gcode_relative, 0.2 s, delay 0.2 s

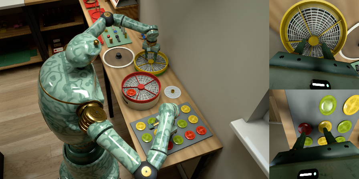R 421 -301 68, 0 1 -100, -30 95 1, 61. L 576 277 83, 0 -1 -100, -68 73 -1, 54. Base. Camera 78 -827 1107, 22 63 -75, 94 -33 0

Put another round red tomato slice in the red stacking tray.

T1 G91 G1 X2.3 Y-9.6 Z-3.3
